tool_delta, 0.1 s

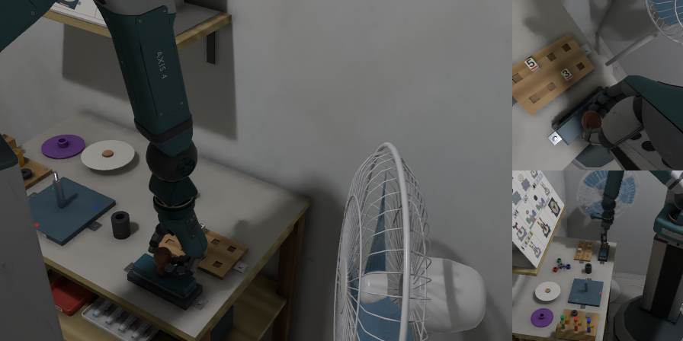R -131 706 705, -57 80 20, 75 60 -27, 26, tips 15 25 124, 24 67 125, 6 66 124. Camera 785, 3 59 81, 100 -4 0

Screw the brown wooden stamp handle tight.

R498500502500537549485t504520495i499491498m500493498
